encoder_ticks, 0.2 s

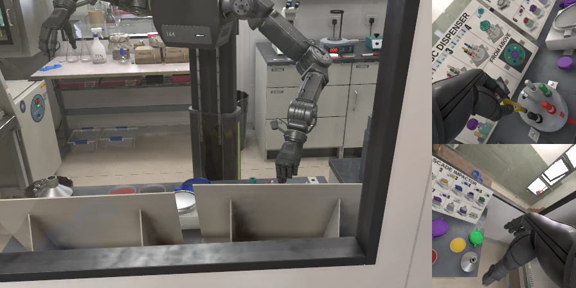R joints 120 54 -109 115 75 -69 64, 531 -202 464, 0 0 -100, 100 0 0, 81, tips 13 -10 103, 18 89 104, 3 90 105, -11 90 102, -24 88 86. L joints -5 53 -5 87 58 -41 -8, 462 456 111, 1 0 -100, -100 9 0, 2, tips 13 -29 104, 14 -48 105, 6 -38 53, -9 -35 47, -18 -35 43. Torso joints 891. Base. Camera 1489 696 718, -83 -36 -42, -39 92 -3
3413,2668,804,3351,2903,1260,2771,81,13,-10,103,18,89,104,3,90,105,-11,90,102,-24,88,86,1986,2654,1991,3032,2707,1578,1960,2,13,-29,104,14,-48,105,6,-38,53,-9,-35,47,-18,-35,43,891,0,0,2048

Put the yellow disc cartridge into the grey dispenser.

3414,2668,804,3351,2903,1260,2771,81,13,-10,103,18,89,104,3,90,105,-11,90,102,-24,88,86,1990,2645,1985,3016,2711,1594,1945,0,14,-40,100,15,-37,101,6,-38,53,-9,-36,47,-18,-35,42,891,0,0,2048
